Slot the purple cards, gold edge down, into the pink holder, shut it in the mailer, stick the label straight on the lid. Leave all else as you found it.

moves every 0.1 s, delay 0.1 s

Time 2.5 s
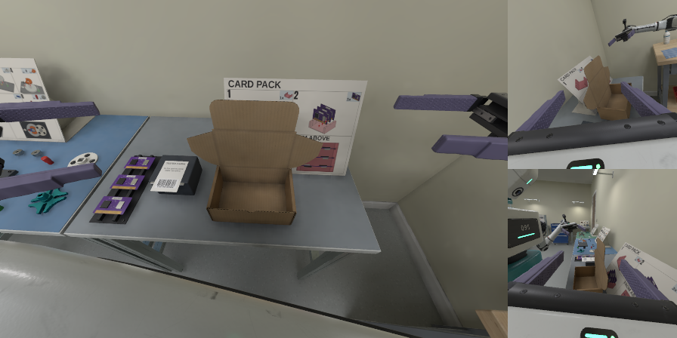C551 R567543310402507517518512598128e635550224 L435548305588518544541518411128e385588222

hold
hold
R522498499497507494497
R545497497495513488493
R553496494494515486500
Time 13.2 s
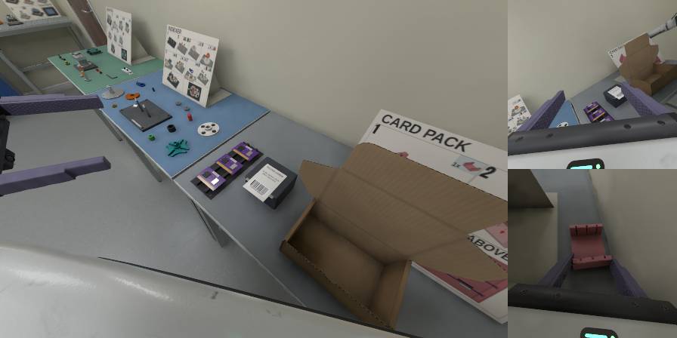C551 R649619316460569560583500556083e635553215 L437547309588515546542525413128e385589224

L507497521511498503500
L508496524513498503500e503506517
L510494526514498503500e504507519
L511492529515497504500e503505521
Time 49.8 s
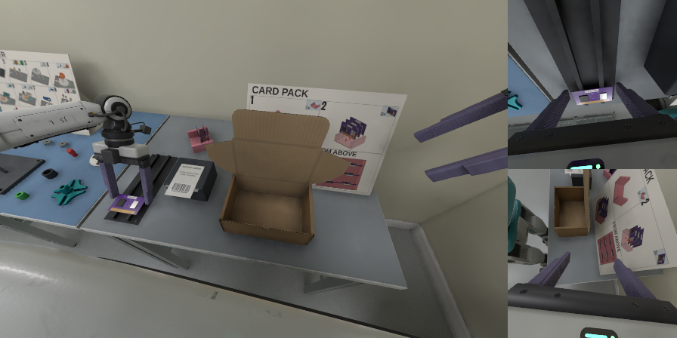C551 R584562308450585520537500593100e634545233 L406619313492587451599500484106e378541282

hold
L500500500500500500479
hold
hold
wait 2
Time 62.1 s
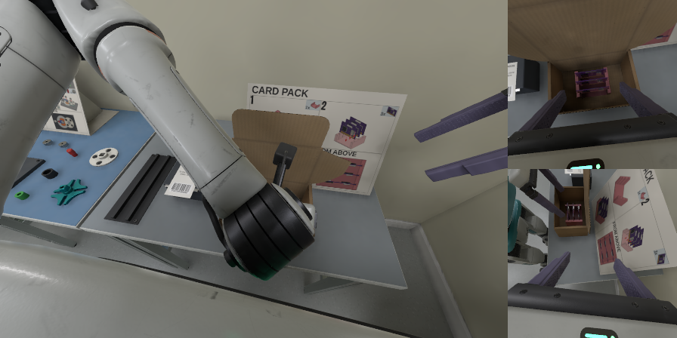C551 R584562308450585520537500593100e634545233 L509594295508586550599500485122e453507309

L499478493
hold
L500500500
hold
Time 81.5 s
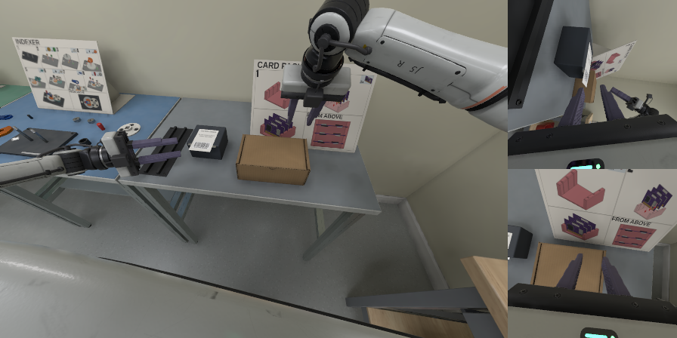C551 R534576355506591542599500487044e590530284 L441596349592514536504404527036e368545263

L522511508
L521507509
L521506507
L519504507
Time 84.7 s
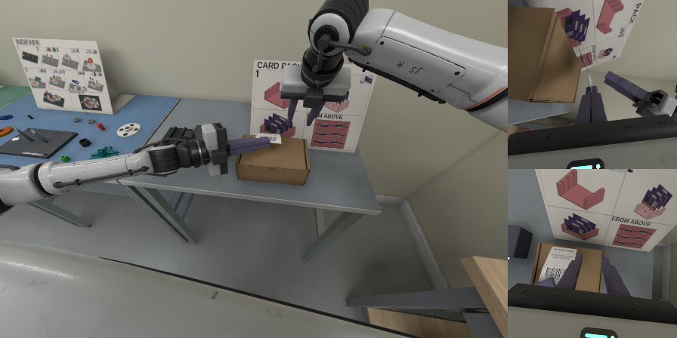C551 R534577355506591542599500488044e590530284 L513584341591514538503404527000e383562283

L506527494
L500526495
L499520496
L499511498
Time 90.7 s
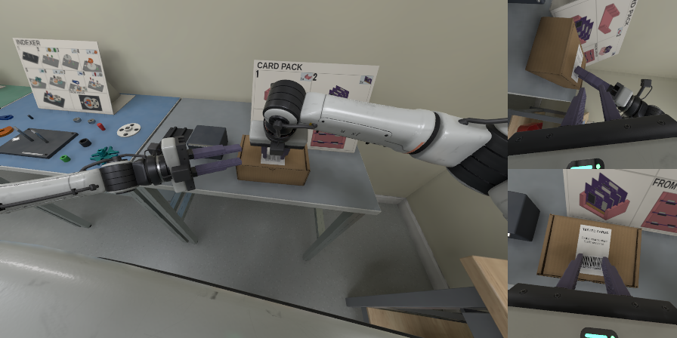C551 R516601344505590543599500490044e583542287 L492583329591514538503404527030e370553264

hold
L500500501
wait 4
R501489499 L500481501500500500540
R506471498499500500523 L500465501
R517460496 L500474499
R528462492500500500540
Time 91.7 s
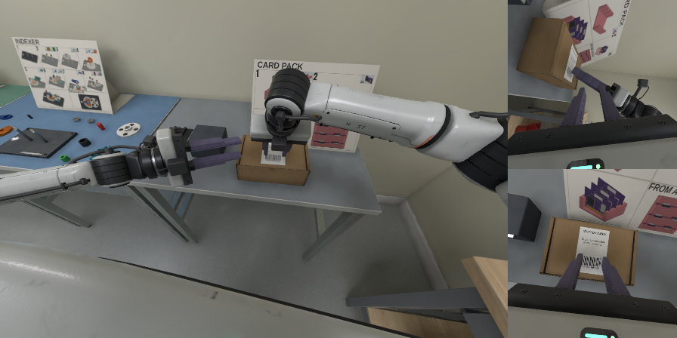C551 R518595343505591542599500490044e584539287 L492576329591514538503404527036e369548263

R535465492500500500540
R535469492499500500527
R522481494
R508494498 L500500500
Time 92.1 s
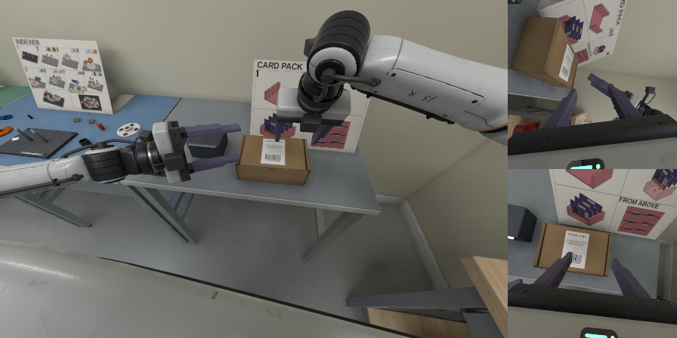C551 R531579340504590542599500490090e596532282 L492573329591514538503404527070e368547263

hold
hold
hold
hold
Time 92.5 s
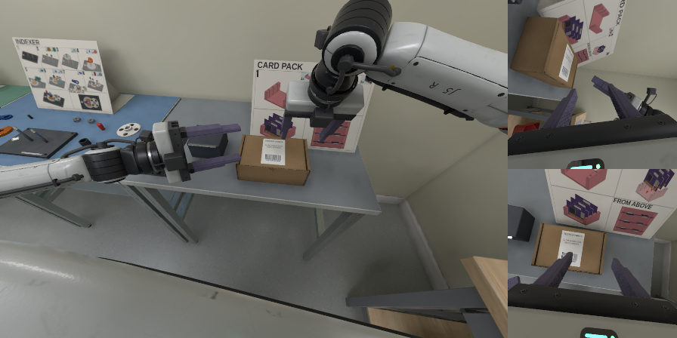C551 R534578339504591542599500490090e598531281 L492573329591514538503404527070e368547263

R499500500 L500500500
hold
L501500499
hold
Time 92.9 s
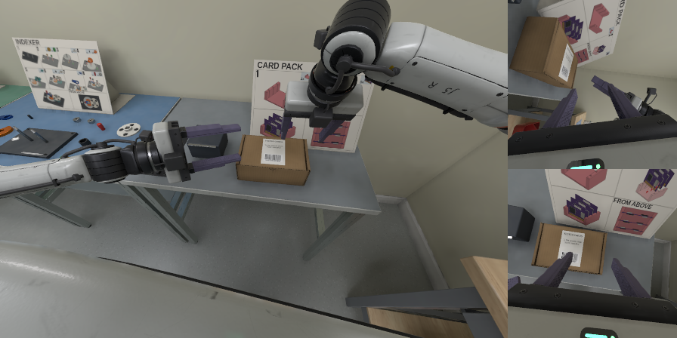C551 R533577339504591542599500490090e597531281 L492573329591514538503404527070e368547263

L500500500
R500500500
hold
hold
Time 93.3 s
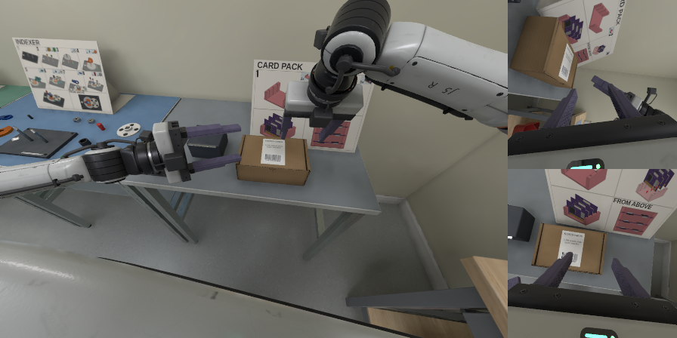C551 R533577339504591542599500490090e597531281 L492573328591514538503404527070e368547263

hold
hold
hold
hold
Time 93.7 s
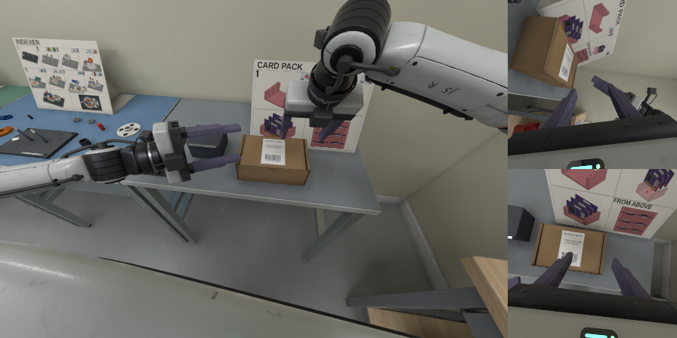C551 R533577339504591542599500490090e597531281 L492573329591514538503404527070e368547263

done
